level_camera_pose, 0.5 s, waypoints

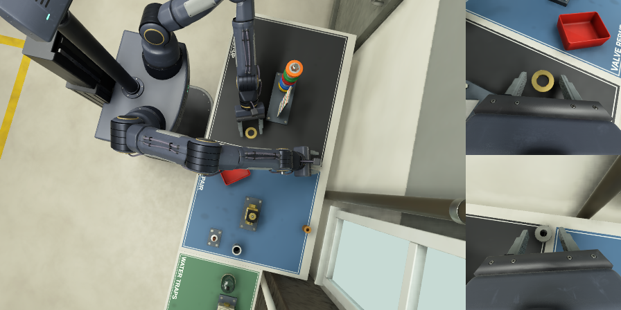R 327 1208 84, 70 71 1, 1 0 -100, 62. L 75 1232 211, 10 71 -70, -99 0 -14, 68. Base. Camera 1252, 0 100 9, 100 0 0
R582802271570571501501500400062 L519808303510571430401500486068 B500500500

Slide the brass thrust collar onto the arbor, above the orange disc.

L519809303510571430401500486041
